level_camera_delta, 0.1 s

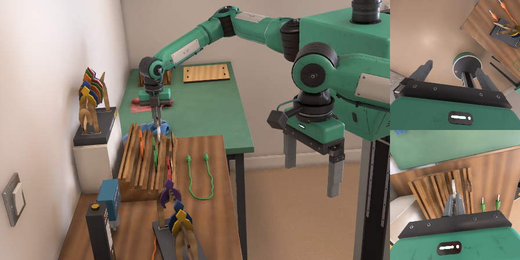R -193 739 1655, 0 100 0, 100 0 2, 5. L 179 477 781, -1 100 1, -47 -1 89, 110. Camera 852, -3 43 90, 100 7 0

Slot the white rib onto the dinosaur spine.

R501473494500498500495 L500500500500500500500
